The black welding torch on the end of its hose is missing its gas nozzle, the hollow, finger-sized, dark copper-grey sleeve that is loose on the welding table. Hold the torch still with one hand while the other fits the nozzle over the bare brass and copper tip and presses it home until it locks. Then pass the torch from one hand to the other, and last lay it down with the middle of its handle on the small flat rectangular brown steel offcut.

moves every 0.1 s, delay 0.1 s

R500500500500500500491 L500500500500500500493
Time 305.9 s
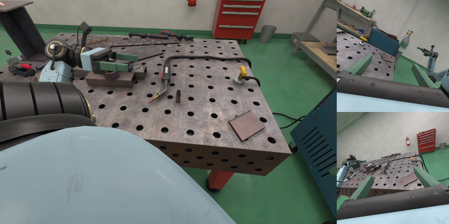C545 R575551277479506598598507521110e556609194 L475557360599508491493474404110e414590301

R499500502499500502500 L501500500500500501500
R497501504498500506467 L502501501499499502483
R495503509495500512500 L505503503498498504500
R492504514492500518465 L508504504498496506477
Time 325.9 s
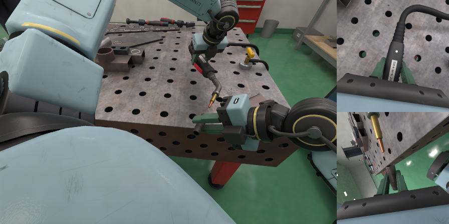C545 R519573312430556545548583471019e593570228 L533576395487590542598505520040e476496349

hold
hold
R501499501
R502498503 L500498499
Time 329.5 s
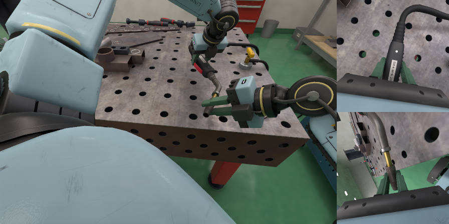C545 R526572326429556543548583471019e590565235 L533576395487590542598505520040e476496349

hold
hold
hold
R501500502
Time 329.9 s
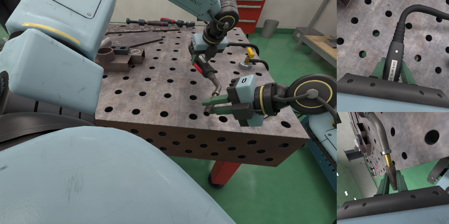C545 R527572327429556543548583471019e589565236 L533576395487590542598505520040e476496349

R502500504
R503500506500499500500
R505500507500499500500
R506500509500499500500
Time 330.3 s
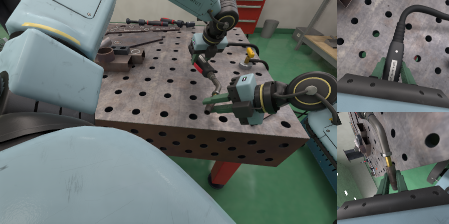C545 R528572329429556542548583471019e589564237 L532576395487589543598505521040e476496349

R506500511501499500500
R505500511501498500500
R506499511
R507499512501499500500
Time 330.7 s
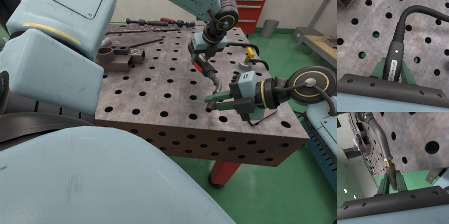C545 R529573331427556539549583472018e587563239 L532576396486589543597504522040e476496349

R507499514
R507499515502500500500
R507499514
R506499513
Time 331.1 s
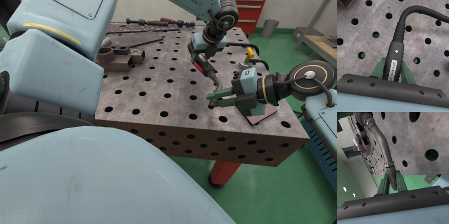C545 R531573335426556537549583473018e585561242 L532576397486589543597504523040e476496349

R506499512
hold
hold
hold
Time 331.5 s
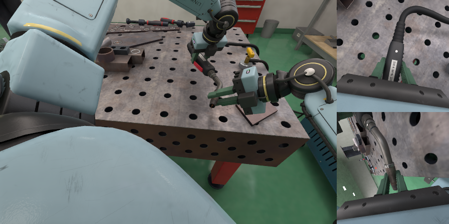C545 R532573336425556536549583474018e583560244 L532576398486589544597504524040e476496349

R502498507
R501498504
R499498501502505499500
R497497498502505499500
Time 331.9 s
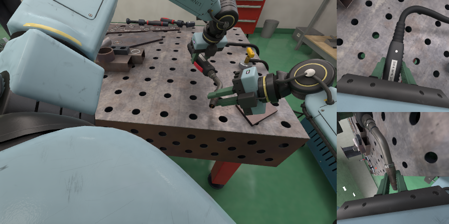C545 R532573335426556538549583473018e585560242 L533576396486589543597504522040e476496349

R496497495501505500500
R495498493501505500500
R496499493
R497500494501502500500
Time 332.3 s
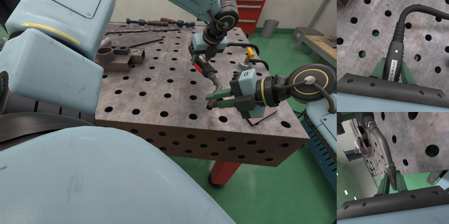C545 R530572333428556542548583471018e587562240 L533576394487590542598505519040e475496349

R498500495
hold
hold
hold
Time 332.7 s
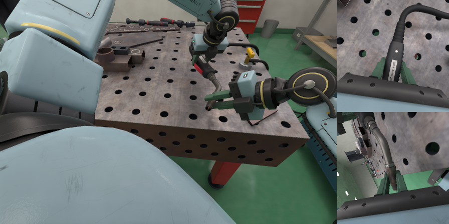C545 R529572332429555543547583471018e587563239 L533576394488590542598505519040e475496349

R500500498
R501500500500500499515
R502500501
R503500503500500500530
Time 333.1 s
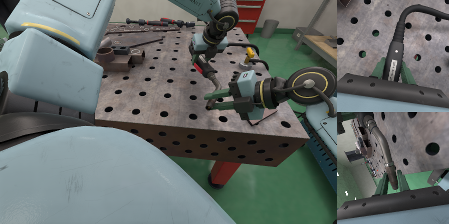C545 R530573333429556543548583471033e587562239 L533576395487590543598505520040e476496349

R502500503500500500500
R502499501
R504497499
R507494497
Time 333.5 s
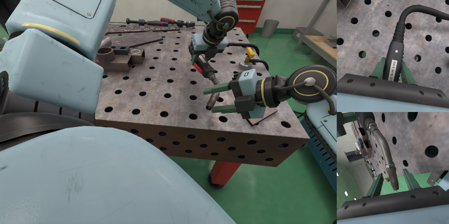C545 R531572333429556543548583471055e587562239 L533576395487589543598505520040e476496349

R509489494501500498500 L500497496
R511485492503500494500 L500497492499500499500
R508480492507500488500 L500496484499502499500
R504479493510500483500 L500496478498503499500
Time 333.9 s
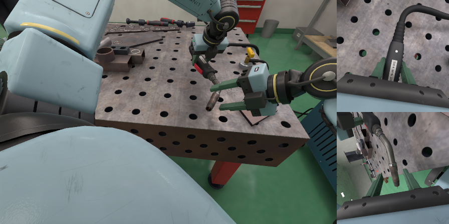C545 R535566331435560546555580475055e592558237 L533576391489590542598504518040e474495349

R500479493512499477500 L501496471497503498500
R499481494512498473500 L503495466497503498500
R499485494511497470500 L505494464497503498500
R502490494509497469500 L508495464497503498500e496499500
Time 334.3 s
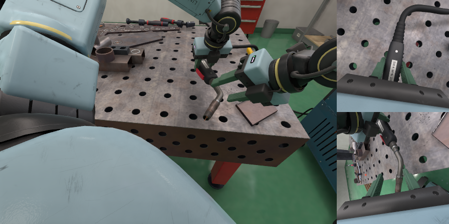C545 R535559328455570555579560487055e595549237 L534575380494591540599502511040e471492348

R506496494507496469500 L511495465497503497500e497505503
R510500495505495469500 L512496466497503498500e502502501
R513503496503495471500 L514495469497504498500
R513505497502496475500 L515495475498504498500
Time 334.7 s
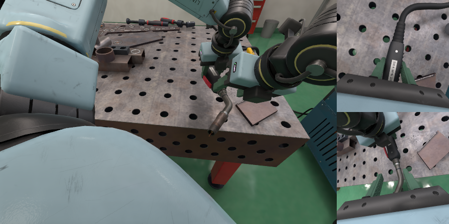C545 R538558326487578561598519497055e596535239 L539574366500593537600499505040e471493348

R511505498501497482500 L511497483
R507503499500498489500 L507497489499501499500
R503502499499499495500 L503498494
R500500500
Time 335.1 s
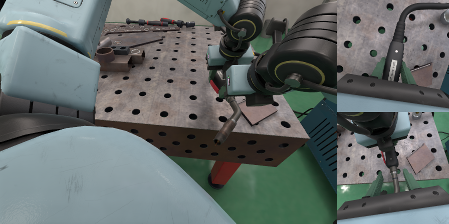C545 R543560326503579561600495501055e595529240 L543573359503593536600496500040e474491347

hold
hold
hold
hold
